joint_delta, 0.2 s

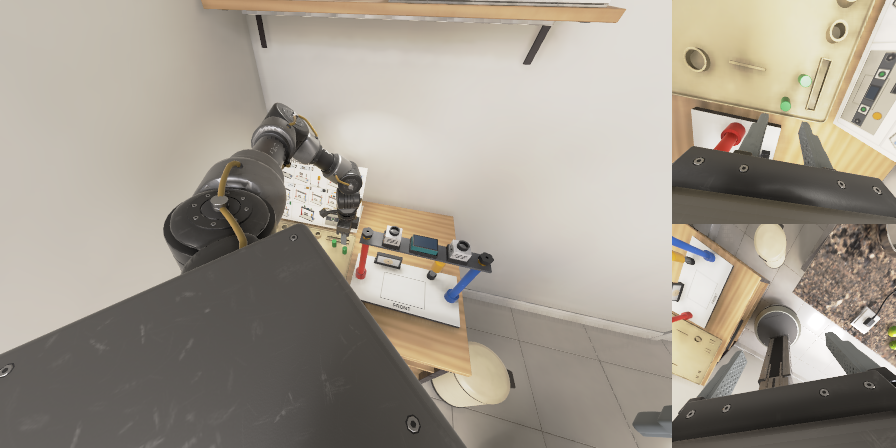R joints 129 28 -92 136 -74 36 -157, 352 -160 536, 0 0 -100, 0 -100 0, 110. L joints 79 62 -123 90 -48 -5 69, 419 515 122, -1 0 -100, 74 67 0, 43. Torso joints 915. Base. Head 58 49. Camera 92 67 828, 35 56 -75, 85 -53 0

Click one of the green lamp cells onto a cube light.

R500501500501500500501500 L439470504445554504486500 B500500500 E499500
